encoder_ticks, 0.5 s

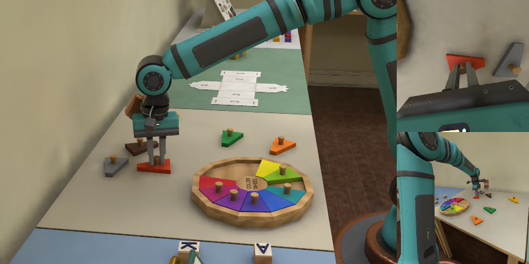R joints -27 16 100 0 64 84, 701 332 29, 0 0 -100, 83 56 0, 16. Camera 117 1372 632, 37 -83 -41, -91 -41 0
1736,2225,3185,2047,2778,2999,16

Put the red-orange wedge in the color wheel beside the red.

1733,2203,3152,2047,2833,2953,0
